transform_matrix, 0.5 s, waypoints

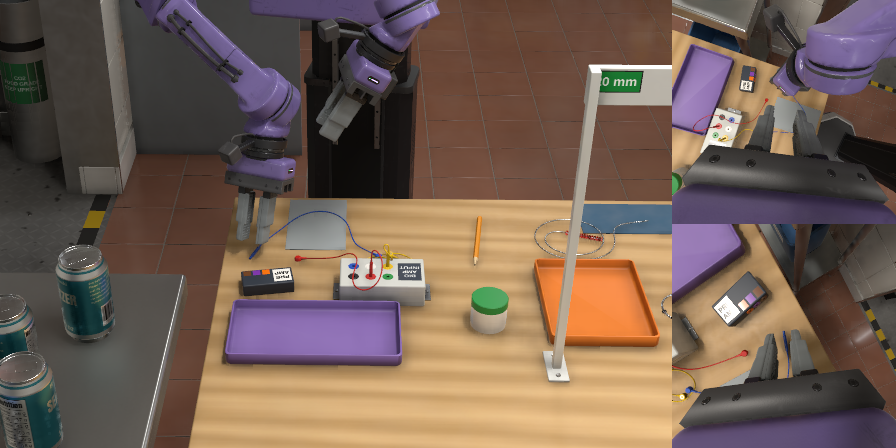R 617 -22 39, 37 -5 -93, -15 -99 0, 22. L 559 86 210, 18 -50 -85, -94 -34 0, 29. Camera 2001 423 979, -82 -19 -54, -22 98 0
right matrix: 0.918 -0.148 0.368 0.617 -0.137 -0.989 -0.055 -0.022 0.372 0.000 -0.928 0.039; gripper: 0.022
left matrix: 0.290 -0.940 0.181 0.559 -0.797 -0.341 -0.498 0.086 0.530 0.000 -0.848 0.210; gripper: 0.029

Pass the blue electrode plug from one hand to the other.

right matrix: 0.916 -0.147 0.373 0.624 -0.136 -0.989 -0.056 -0.023 0.377 0.001 -0.926 0.029; gripper: 0.018
left matrix: 0.289 -0.940 0.180 0.558 -0.797 -0.340 -0.499 0.086 0.530 0.001 -0.848 0.211
